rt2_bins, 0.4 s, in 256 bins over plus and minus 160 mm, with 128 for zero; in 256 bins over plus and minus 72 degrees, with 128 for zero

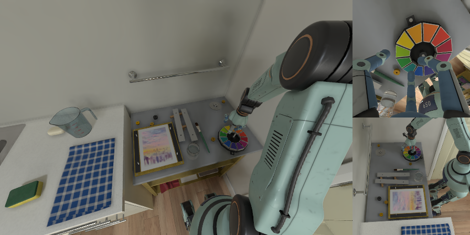R 362 -231 91, 3 -1 -100, -99 -14 -2, 55, tips 0 -58 147, 21 12 147, -21 12 147. Base. Camera 47 191 700, 61 -16 -78, -25 -97 0

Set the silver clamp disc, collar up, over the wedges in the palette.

0 210 113 128 123 126 183 156 128 128 128 128 128 128 128 128 128 128 128 128
